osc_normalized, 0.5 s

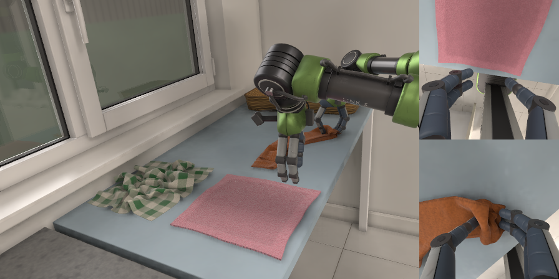R 399 -366 798, 7 5 -100, -77 -63 -8, 32, tips 0 -24 145, 12 26 146, -12 25 146. L 351 149 897, 0 0 -100, 8 -100 0, 56, tips 0 37 146, 12 -36 146, -12 -36 147. Base. Camera 126 782 1231, 53 -77 -35, -84 -53 -12

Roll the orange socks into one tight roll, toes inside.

[0.034, 0.028, -0.003, 0.000, 0.000, 0.000, 0.73, 0.000, 0.043, 0.001, 0.000, -0.025, -0.005, 0.000, -0.035, -0.001, 0.000, 0.000, 0.000, 0.000, 0.000, 0.000, 0.11, 0.000, 0.000, 0.000, 0.000, 0.000, 0.000, 0.000, 0.000, 0.000, 0.000, 0.000, 0.000]
